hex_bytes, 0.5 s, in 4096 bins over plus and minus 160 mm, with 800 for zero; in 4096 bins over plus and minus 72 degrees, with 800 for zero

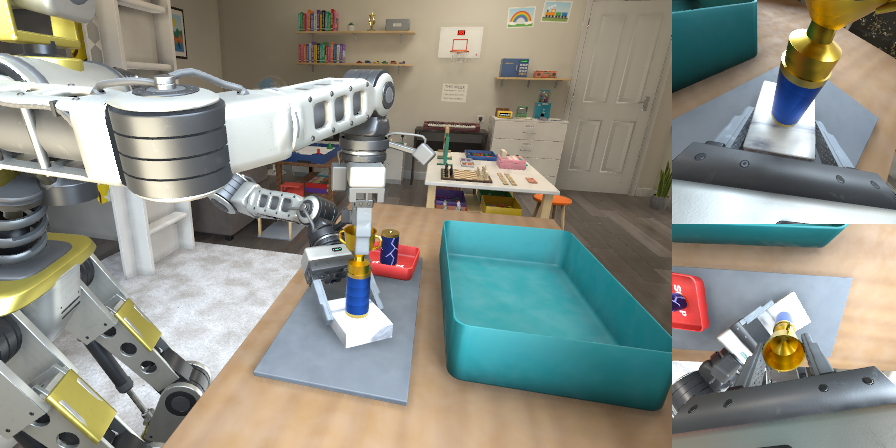R 41 222 564, 0 100 0, 5 0 -100, 48. L 37 355 577, 32 56 -77, -92 0 -38, 80. Base. Camera 384, 1 33 94, 100 -2 0

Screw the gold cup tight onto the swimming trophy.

7F17FE800800800B05A658008008008008008005E7800800800
